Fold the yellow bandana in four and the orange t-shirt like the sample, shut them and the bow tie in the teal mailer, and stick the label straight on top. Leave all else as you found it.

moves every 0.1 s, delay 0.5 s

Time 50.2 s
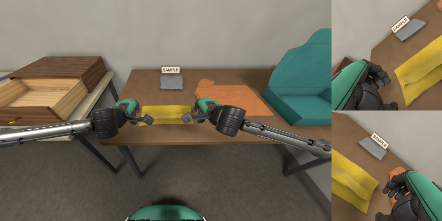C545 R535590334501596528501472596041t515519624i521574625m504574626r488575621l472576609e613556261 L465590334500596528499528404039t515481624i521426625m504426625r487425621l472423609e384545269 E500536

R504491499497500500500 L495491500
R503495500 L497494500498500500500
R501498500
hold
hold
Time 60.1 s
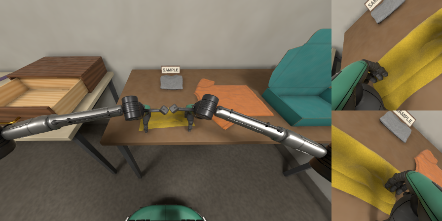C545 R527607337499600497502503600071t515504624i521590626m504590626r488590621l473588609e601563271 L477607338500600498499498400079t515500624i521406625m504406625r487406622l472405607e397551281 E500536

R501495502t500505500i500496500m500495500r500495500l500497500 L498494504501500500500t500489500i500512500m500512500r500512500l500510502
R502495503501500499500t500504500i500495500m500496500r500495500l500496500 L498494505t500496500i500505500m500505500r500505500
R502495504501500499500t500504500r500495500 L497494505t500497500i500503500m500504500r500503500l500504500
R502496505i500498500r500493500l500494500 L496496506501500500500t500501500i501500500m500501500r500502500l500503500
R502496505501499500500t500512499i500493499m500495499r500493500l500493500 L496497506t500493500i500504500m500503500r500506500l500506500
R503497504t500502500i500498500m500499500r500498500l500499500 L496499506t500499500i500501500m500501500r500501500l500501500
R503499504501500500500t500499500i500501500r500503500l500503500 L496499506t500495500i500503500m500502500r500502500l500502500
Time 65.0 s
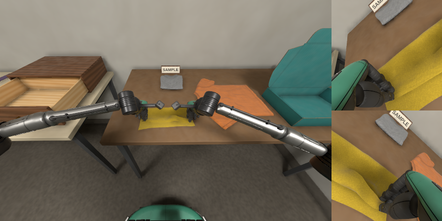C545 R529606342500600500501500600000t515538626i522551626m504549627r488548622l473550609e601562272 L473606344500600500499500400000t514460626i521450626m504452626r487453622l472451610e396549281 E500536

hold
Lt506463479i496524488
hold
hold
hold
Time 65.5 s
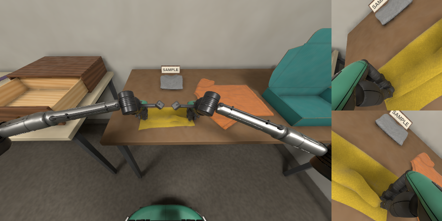C545 R529606342500600500501500600000t515545624i522552626m504548626r488547622l472549609e601562272 L473606344500600500499500400000t514454624i522449626m505452626r487453622l472451610e396549281 E500536

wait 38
R500498500 L500498499
R500496499 L500496499
R500494499 L500493499
R500493499e503494501 L500492499
R500492499501500501500 L500492498
R500491499 L500492498
R500493497 L500493497t501504500i499500499m499498499r500496500l500496500
R500493497 L500493496t500505500i500499500m498497500
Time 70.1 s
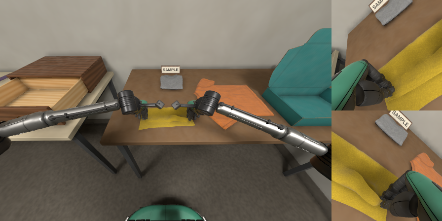C545 R529605342500600500501500600000t515545624i522552626m504548626r488547622l472549609e602562272 L473605344500600500499500400000t514453624i522449626m505452626r487453622l472451610e396549281 E500536

R500494496 L500494496
R500495497 L500495497t500496498i500504499m499500500
L500498498t500497498i500503499
hold
L500500499i499502499
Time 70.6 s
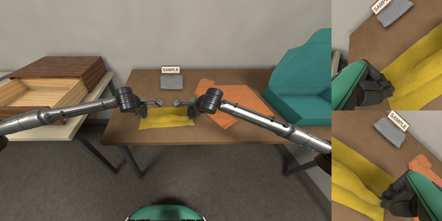C545 R529601341499600501501499600000t515545624i522552626m504548626r488547622l472549609e603560272 L473601343500600500499500400000t514455625i522448626m504451626r487451622l472449610e395547281 E500536

Lt501496499i499502499m501501499
R500499499
R501498498 L500500500t501504501i500495501m500494501r500493501l499493501
R501496497 L500500501t500520501i501482502m500485501r500482501l499482501
R501495496500500499500 L501501501t500528501i501473501m499475502r499473500l499475500
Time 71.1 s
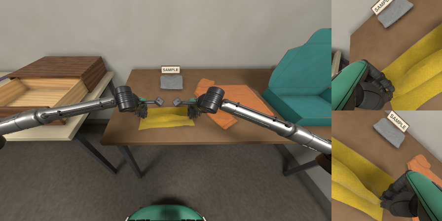C545 R529600340499600501501499600000t515545624i522552626m504548626r488547622l472549609e603560272 L473600342500600500499500400000t514457623i522449626m503450626r487449622l472447610e394547280 E500536

R501496495 L501501501t500526500i499480500m501476500r501480499l501481499
R501497494 L501501501500501500500i499486498m501484499l501489499
R501499494499500500500 L501500501t501506499i498495498r501494499l502493499
R501501494 L501500501t501501500i499497499
R501502494 L501500501
R501503495 L501501501l500499500
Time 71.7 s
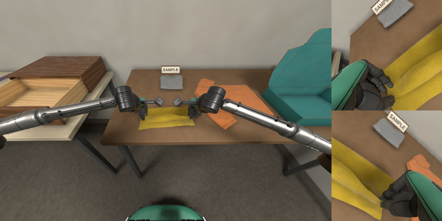C545 R529599339500600501501499600000t515545624i522552626m504548626r488547622l472549609e603559271 L473600342500600500499500400022t514472625i523433627m503436627r487433623l471431611e395547280 E500536

R501503496 L501501501
hold
R500501499
hold
hold
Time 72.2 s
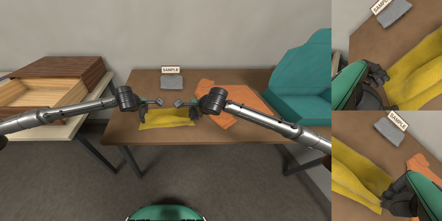C545 R530599336500600500501500600000t515545624i522552626m504548626r488547622l472549609e605559270 L473600343500600500498500400051t515487624i521420625m504420626r488419621l473417609e395547281 E500536

hold
R500501500
R500502499
R501504498
R501505498
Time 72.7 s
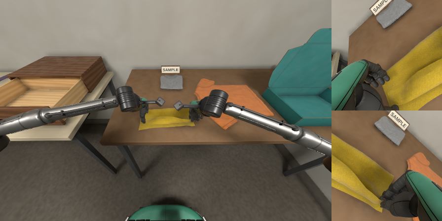C545 R530600335500600500501500600000t515545624i522552626m504548626r488547622l472549609e605559270 L474601343500600500498500400051t515486624i521420625m504420626r488419621l473417609e395547281 E500536

R501506498
R500506498
R500506498
R500505498
R501504499
R501503499
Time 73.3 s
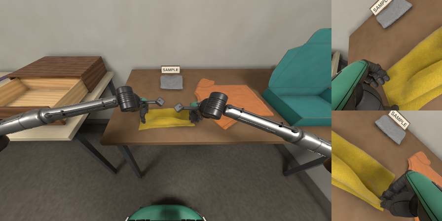C545 R530601335500600500501500600000t515545624i522552626m504548626r488547622l472549609e605560269 L474601343500600500498500400051t515486624i521420625m504420626r488419621l473417609e395547281 E500536

R500502499
hold
hold
hold
Rt505533482i497479490m501491494r499503500l499503501
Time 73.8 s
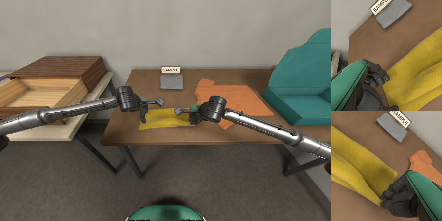C545 R530604334500600500501500600000t515545624i522552626m504548626r488547622l472549609e606561268 L474601343500600500499500400051t515486624i521420625m504420626r488419621l473417609e395547281 E500536

Rt502509495i499498498m500508499r499511501l497512502
Rt501482501i501519500m499521500r498530502l498524501
Rt500474501i500523499m498532501r499529500l500525500
Rt500464500i498525498m499526499r501520499
Rt500478499i498515499m500513499r502508498l501509499
Rt500491499i499506500m500502499r501503499l502506499
hold
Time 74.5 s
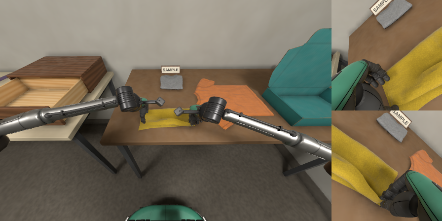C545 R530605334500600500501500600000t515546624i522553626m506550626r487550622l471553610e606561268 L474601343500600500498500400051t515486624i521420625m504420626r488419621l473417609e395547281 E500536

Rl501503499
Ri500499500
hold
hold
R500498499501499500500 L499497500
